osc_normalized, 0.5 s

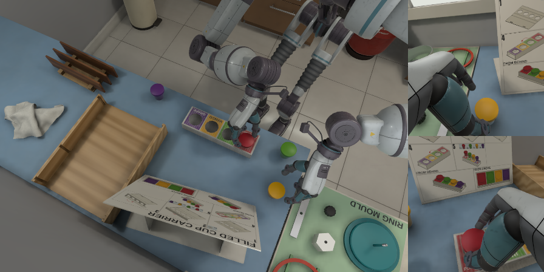R 587 128 853, 10 40 -91, 97 -26 -1, 32, tips 21 21 153, 22 92 154, 8 56 79. L 637 341 889, 26 -29 -92, -75 -67 0, 46, tips 22 -13 154, 22 -103 155, 9 -54 93. Camera 957 284 1735, -28 -29 -92, -69 72 -1

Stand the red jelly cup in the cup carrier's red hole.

[0.001, -0.002, -0.050, 0.000, 0.000, 0.000, 0.45, -0.004, -0.080, 0.014, -0.008, 0.077, 0.011, 0.000, 0.000, 0.000, 0.000, 0.000, 0.000, 0.000, 0.000, 0.000, 0.24, 0.000, 0.000, 0.000, 0.000, 0.000, 0.000, 0.000, 0.000, 0.000]
